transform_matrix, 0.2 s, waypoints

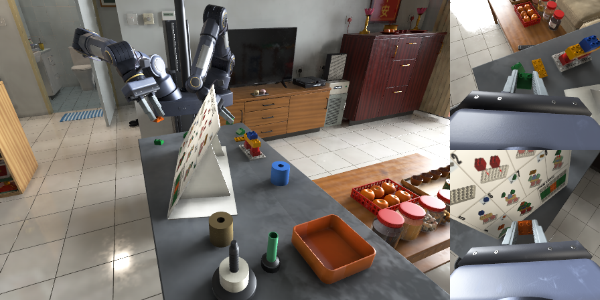R 622 -287 201, 45 32 -83, 59 -81 1, 31. L 474 56 78, 38 61 -69, 85 -53 0, 30. Base. Camera 1443 -394 483, -81 35 -47, 40 91 -2
right matrix: 0.672 0.589 0.448 0.622 0.495 -0.808 0.320 -0.287 0.551 0.006 -0.835 0.201; gripper: 0.031
left matrix: 0.370 0.849 0.377 0.474 0.588 -0.529 0.612 0.056 0.719 -0.005 -0.695 0.078; gripper: 0.030
base: 0.000 0.000 0.000

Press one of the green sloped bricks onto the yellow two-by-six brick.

right gripper: 0.000
left matrix: 0.460 0.753 0.470 0.487 0.521 -0.658 0.544 0.059 0.719 -0.006 -0.695 0.084; gripper: 0.000
